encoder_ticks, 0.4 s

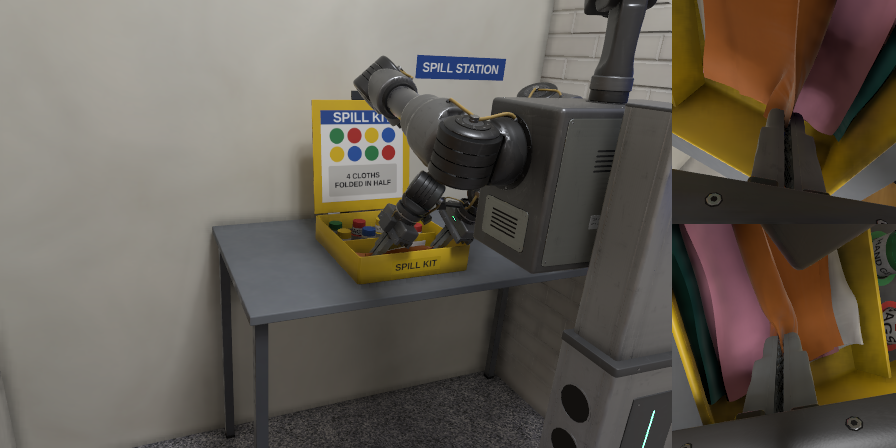R joints 98 -7 -118 116 -58 -39 112, 450 57 856, 46 30 -83, 87 3 49, 3. L joints 106 3 -136 130 -76 -17 130, 432 243 858, 30 42 -86, -94 -4 -34, 3. Torso joints 704. Base. Camera -639 727 1340, 89 -31 -33, -31 -95 4
3159,1974,700,3365,1392,1609,3317,3,3249,2078,503,3522,1182,1858,3524,3,704,0,0,2048

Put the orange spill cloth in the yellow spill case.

3159,1974,699,3368,1391,1605,3319,34,3249,2079,503,3522,1181,1859,3523,28,704,0,0,2048
